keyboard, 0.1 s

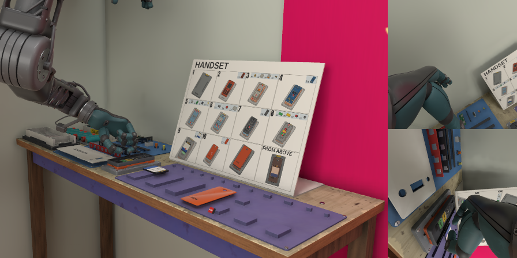R -171 253 1014, 51 63 -59, 72 7 69, 6, tips 18 32 106, 18 62 108, 6 43 72, -10 40 65. L -177 -149 1178, 0 100 0, -73 0 -69, 96, tips 15 12 123, 21 -106 124, 4 -106 125, -13 -107 122. Base. Camera 296, 0 18 98, 100 -2 0

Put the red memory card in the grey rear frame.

R> d2 r1 s3 i1 e1
